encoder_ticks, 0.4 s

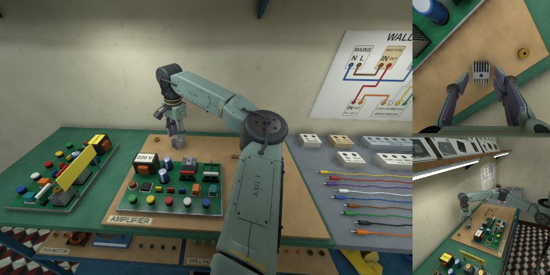R joints 23 103 -85 75 -79 98 -87, 801 166 76, 0 0 -100, 63 78 0, 52. Torso joints 582. Base. Head 4 38. Camera 242 6 504, 79 5 -62, 7 -100 0
2304,3219,1081,2902,1152,3161,1053,52,582,0,0,2048,2093,2480

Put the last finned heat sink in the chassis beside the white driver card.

2304,3217,1079,2901,1151,3160,1052,52,582,0,0,2048,2092,2480
